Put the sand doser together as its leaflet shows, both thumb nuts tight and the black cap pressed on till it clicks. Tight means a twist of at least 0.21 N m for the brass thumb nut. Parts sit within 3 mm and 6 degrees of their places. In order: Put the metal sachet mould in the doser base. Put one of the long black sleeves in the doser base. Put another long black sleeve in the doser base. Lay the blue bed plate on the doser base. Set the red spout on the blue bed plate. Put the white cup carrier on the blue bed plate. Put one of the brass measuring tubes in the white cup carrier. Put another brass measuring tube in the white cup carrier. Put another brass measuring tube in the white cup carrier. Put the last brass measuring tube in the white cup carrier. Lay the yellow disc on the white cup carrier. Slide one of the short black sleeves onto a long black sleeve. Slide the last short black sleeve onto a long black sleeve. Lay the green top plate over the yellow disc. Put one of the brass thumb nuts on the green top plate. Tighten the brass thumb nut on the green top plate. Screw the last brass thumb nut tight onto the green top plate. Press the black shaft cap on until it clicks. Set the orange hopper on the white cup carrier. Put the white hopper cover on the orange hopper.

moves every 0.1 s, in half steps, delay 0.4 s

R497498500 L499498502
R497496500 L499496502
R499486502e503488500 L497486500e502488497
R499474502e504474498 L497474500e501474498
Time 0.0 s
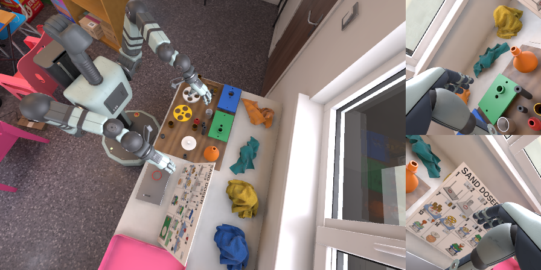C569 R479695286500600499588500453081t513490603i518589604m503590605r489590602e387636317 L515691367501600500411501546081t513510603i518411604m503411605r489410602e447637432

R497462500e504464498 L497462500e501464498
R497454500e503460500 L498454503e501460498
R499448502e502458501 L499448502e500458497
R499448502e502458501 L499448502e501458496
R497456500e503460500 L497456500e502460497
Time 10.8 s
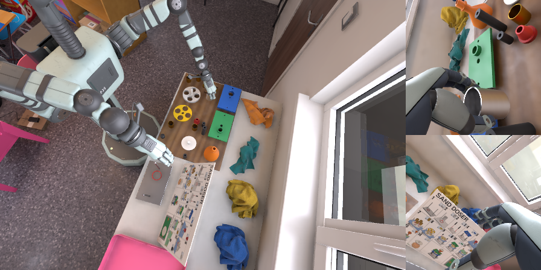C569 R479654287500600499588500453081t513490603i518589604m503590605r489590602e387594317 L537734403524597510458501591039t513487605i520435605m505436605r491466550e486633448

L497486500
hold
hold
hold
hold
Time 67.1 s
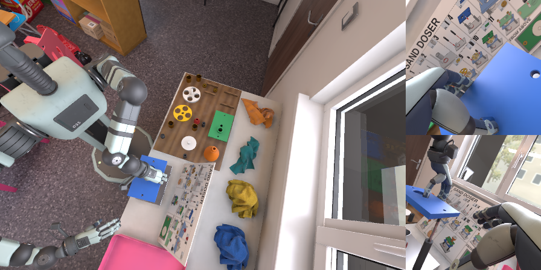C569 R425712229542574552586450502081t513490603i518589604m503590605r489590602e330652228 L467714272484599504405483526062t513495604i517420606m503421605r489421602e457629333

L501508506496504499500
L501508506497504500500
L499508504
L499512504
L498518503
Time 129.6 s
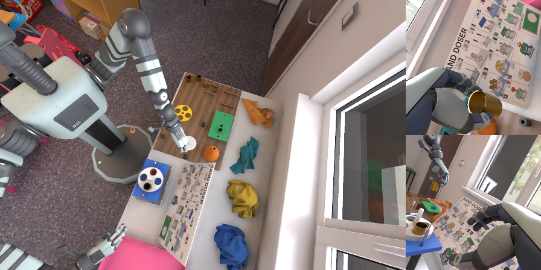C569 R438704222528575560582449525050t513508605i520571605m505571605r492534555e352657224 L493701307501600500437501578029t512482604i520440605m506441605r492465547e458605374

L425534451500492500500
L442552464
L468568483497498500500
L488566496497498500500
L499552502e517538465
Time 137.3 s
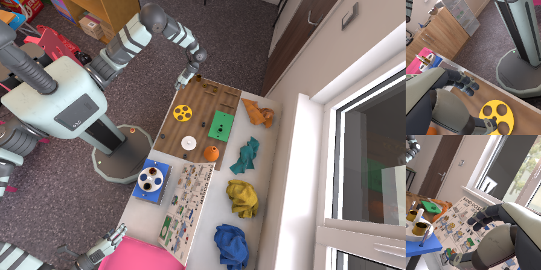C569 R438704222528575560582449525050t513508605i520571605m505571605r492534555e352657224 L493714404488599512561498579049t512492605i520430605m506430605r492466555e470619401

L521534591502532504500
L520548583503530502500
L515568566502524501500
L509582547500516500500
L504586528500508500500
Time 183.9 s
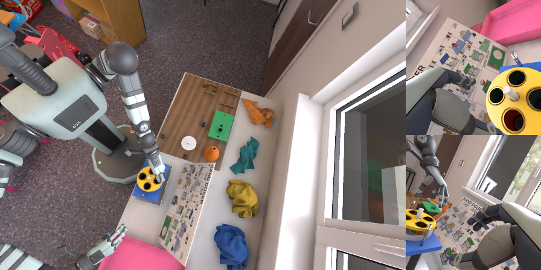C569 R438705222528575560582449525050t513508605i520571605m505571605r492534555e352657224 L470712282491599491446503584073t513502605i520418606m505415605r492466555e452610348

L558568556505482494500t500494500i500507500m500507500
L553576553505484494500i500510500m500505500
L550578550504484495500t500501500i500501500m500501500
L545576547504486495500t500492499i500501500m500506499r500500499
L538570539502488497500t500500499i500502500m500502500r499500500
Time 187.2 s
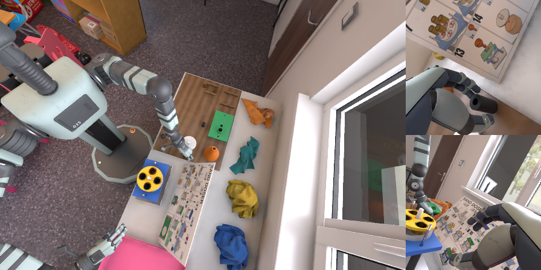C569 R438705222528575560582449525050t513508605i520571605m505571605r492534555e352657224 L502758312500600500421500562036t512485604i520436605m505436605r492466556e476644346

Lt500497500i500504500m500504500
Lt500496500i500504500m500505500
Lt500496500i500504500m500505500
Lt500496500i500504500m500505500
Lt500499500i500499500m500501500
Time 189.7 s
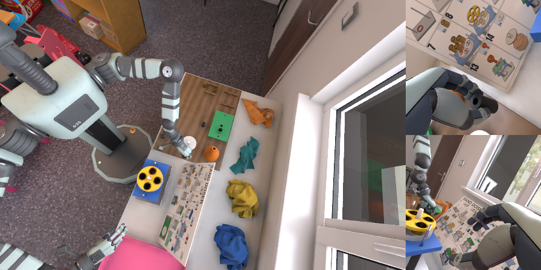C569 R438704222528575560582449525050t513508605i520571605m505571605r492534555e352657224 L499745309500600500421500561015t513475604i520446605m505449605r492465547e485645369

L458418453500496500500
L458422453e460460467
L453426449500498500500e458466463
L449436444500496500500e454472455
L443444437500496500500e447480445
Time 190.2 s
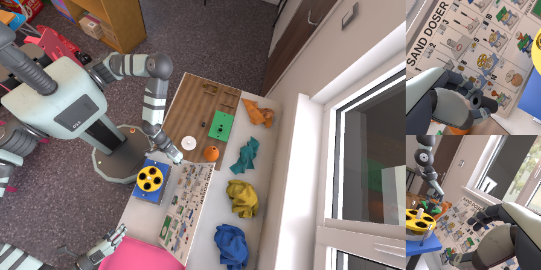C569 R438705222528575560582449525050t513508605i520571605m505571605r492534555e352657224 L489723295501600499419501559015t513475604i520446605m505449605r492464546e476630359

L439456431500496500500e443490439
L436470429500496500500e442500434
L436482429500494500500
L434488428500494500500
L439500434500496500500e445530436
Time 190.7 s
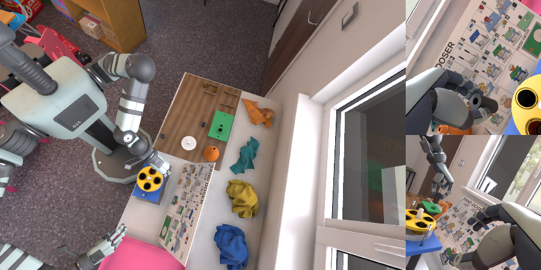C569 R438705222528575560582449525050t513508605i520571605m505571605r492534555e352657224 L475705279501600500417501556015t513475604i520446605m505449605r492464546e463620348

L451518448e461540445
L469530469498498499500
L487536490
L499528502
L501512506499500502500
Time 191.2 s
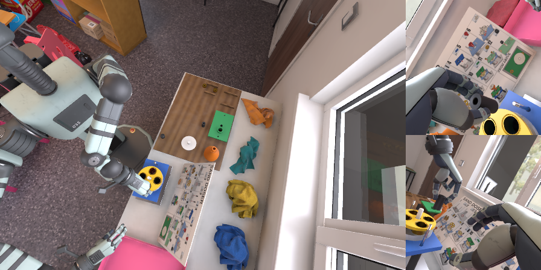C569 R437705221528575560582449525050t513508605i520571605m505571605r492534555e352657224 L458703259501600501414501552015t513475604i520446605m505449605r492464546e447623330

L499502504
hold
hold
L500506503498500499500
L502514504500500497500
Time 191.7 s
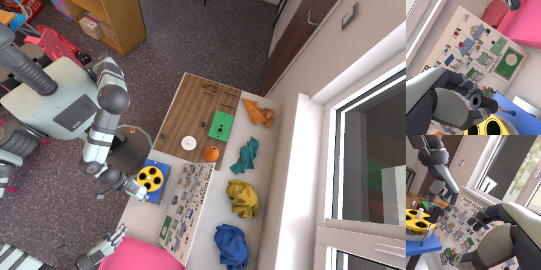C569 R438705222528575560582449525050t513508605i520571605m505571605r492534555e352657224 L456709256501600500414501551015t513475604i520446605m505449605r492464546e444629324

L501514506
L499512504
L499516504
L499522504e512526491
L499532504e517536490
L500538503e511536488
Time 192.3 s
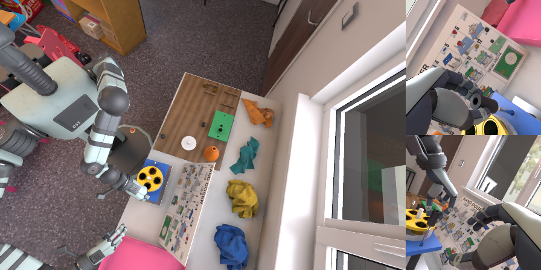C569 R438705222528575560582449525050t513508605i520571605m505571605r492534555e352657224 L456712256502600500414502551015t513475604i520446605m505449605r492464546e444630324

L499540502e505534486
L498540503e507538488
L498538503e512540491
L499532504e509534492
L499518504
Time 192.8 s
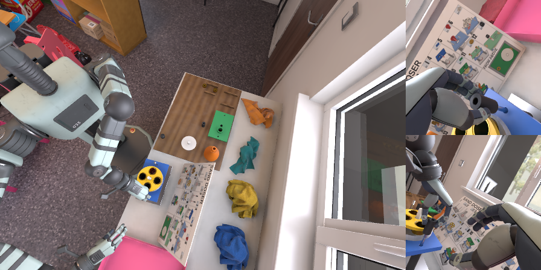C569 R438705222528575560582449525050t513508605i520571605m505571605r492534555e352657224 L456720256502600500414502551015t513475604i520446605m505449605r492464546e447636322

L498506503
hold
hold
Lt501490497i500505499m499506498
Lt500497499i500502499m500502499
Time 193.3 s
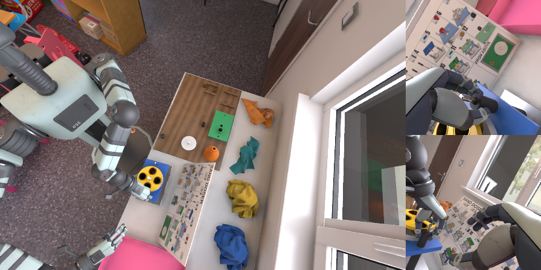C569 R438705222528575560582449525050t513508605i520571605m505571605r492534555e352657224 L456729256502600500414502551015t513475604i520446605m505448605r492464546e449644320

Lt500501500i500499500m500499500
hold
Lt500501500m500499500
Lt500501500i500499500
Lt500503500i500497500m500497500
Lt500507500i500492500m500491500r500501503
Lt500508500i500491500m500488499r500502505
Li500495500m500492499r500502507
Lm500497500
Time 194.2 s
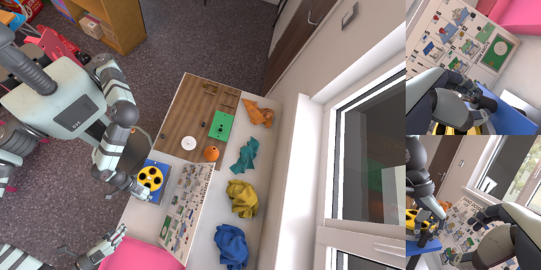C569 R438705222528575560582449525050t513508605i520571605m505571605r492534555e352657224 L456729256502600500414502551019t513477604i520444605m505446605r492464546e449644320

Lr500500504
L500494503m500501500
L500476503m500501500
L502454504
L506432512
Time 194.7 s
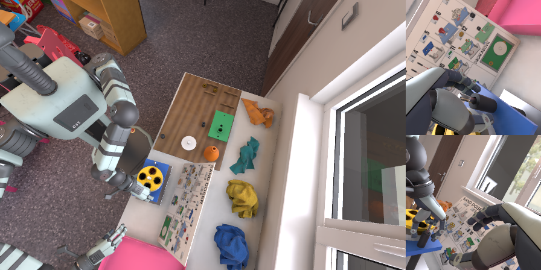C569 R438705222528575560582449525050t513508605i520571605m505571605r492534555e352657224 L456729256502600500414502551036t513485604i520436605m505435605r492466553e449644319

L513422522500498500500
L532434547500496500500
L548450569499496502500
L555458579499494502500e544450568
L556458582500494500500e535452569
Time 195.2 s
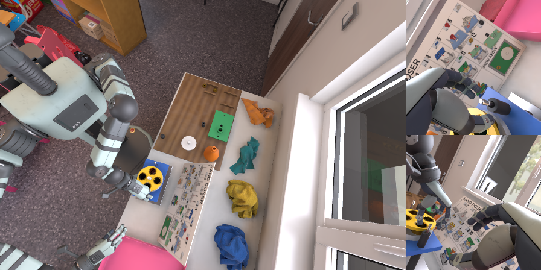C569 R438705221528575560582449525050t513508605i520571605m505571605r492534555e352657224 L457718257502600500414502551036t513485604i520436605m505436605r492466555e449638322

L552458580500494500500
L554460578502494501500
L555464579502494501500
L557470583500494500500
L559480585500494500500
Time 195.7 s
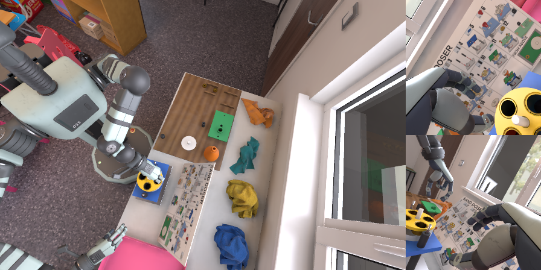C569 R438704222528575560582449525050t513508605i520571605m505571605r492534555e352657224 L470704276502600499411502546036t513485604i520436605m505436605r492466555e460624339

L559488585500494500500
L559498587500494500500e533514585
L558508586500494500500e532524584
L556522585502494501500e530532580
L554532581503494500500
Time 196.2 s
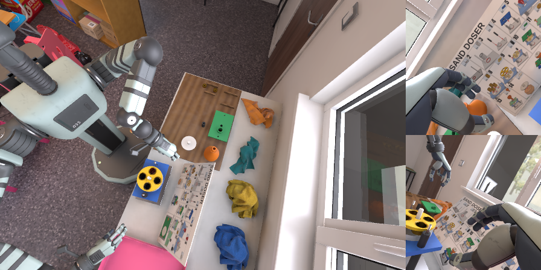C569 R438704222528575560582449525050t513508605i520571605m505571605r492534555e352657224 L485697299501600499409501541036t513485604i520436605m505436605r492466555e469618363

L554542578501494498500
L551550576500496500500
L547560573500496500500
L545564569500494500500
L544564568
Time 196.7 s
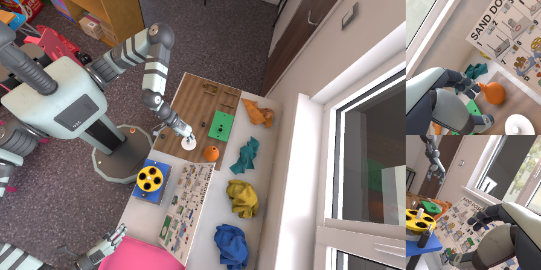C569 R438704222528575560582449525050t513508605i520571605m505571605r492534555e352657224 L500702321501600500407501536036t513485604i520436605m505436605r492466555e477624386

L544566568500496500500e505564559
L544564568500494500500
L544566568500494500500
L542566567498496499500
L541564566498496499500
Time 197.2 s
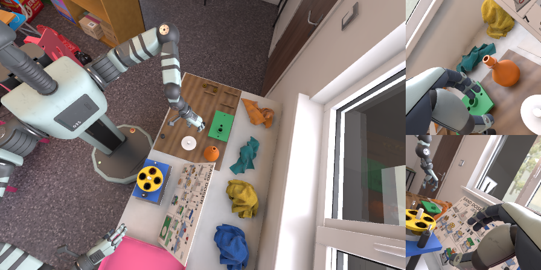C569 R438704222528575560582449525050t513508605i520571605m505571605r492534555e352657224 L513719340500600499405500533036t513485604i520436605m505436605r492466555e480638405

L537562561500496500500
L530558550
L518548529500498500500
L506538512
L499520502
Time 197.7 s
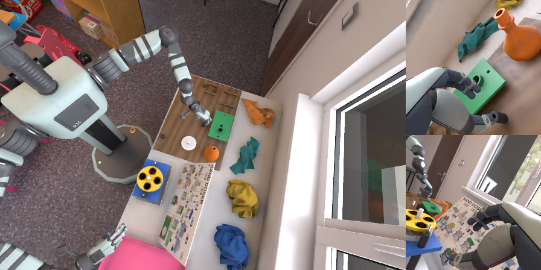C569 R438704222528575560582449525050t513508605i520571605m505571605r492534555e352657224 L525738358500600499404500528036t513485604i520436605m505436605r492466555e478653419

hold
hold
hold
hold
hold
